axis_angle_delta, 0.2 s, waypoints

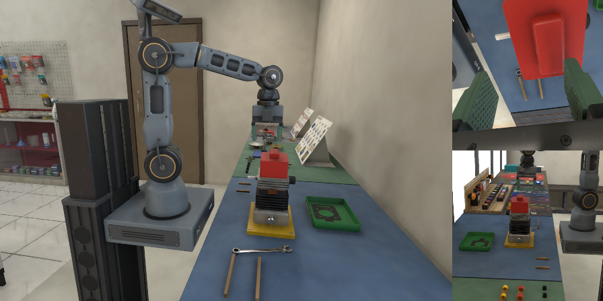R 378 95 300, 1 0 -100, 100 0 1, 69. Base. Camera 382 -715 456, -16 96 -25, 99 17 1

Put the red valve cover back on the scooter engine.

position: -4.1 -1.3 0.7; rotation: -0.21 0.98 0.03 0.2; gripper: 9.4
base: 0.0 0.0 0.0
